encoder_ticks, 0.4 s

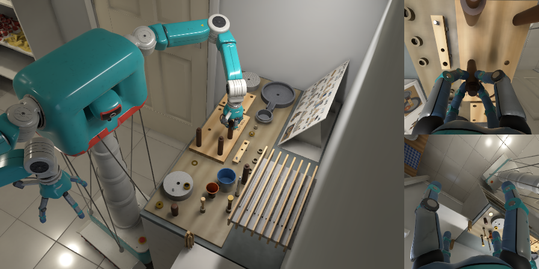R joints 66 91 -37 124 -67 104 144, 327 -360 372, 0 0 -100, 0 100 0, 126, tips 0 -73 123, 72 0 123, 0 72 123, -72 0 123. L joints 60 75 -75 105 -94 73 -82, 422 376 120, -2 0 -100, -57 -82 1, 18, tips 0 17 122, 15 0 122, 0 -15 122, -16 0 122. Torso joints 588. Base. Camera 952 -543 1279, -39 52 -76, 79 61 1
2799,3086,1622,3456,1287,3235,3682,126,0,-73,123,72,0,123,0,72,123,-72,0,123,2735,2902,1198,3244,976,2874,1119,18,0,17,122,15,0,122,0,-15,122,-16,0,122,588,0,0,2048

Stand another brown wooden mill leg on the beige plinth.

2799,3086,1622,3455,1287,3235,3683,126,0,-73,123,72,0,123,0,72,123,-72,0,123,2734,2902,1197,3243,976,2873,1119,5,0,18,122,16,0,122,0,-16,123,-17,0,122,588,0,0,2048
